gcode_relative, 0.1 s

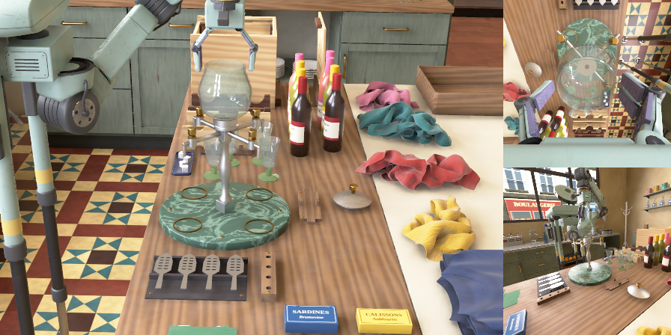R 601 -58 382, 0 0 -100, -100 2 0, 105. Base. Camera 671 -1638 858, 0 91 -42, 100 1 2

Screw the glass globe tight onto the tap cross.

G91 G1 X0.0 Y0.0 Z0.0 A0.0 B0.0 C3.5 S83.0
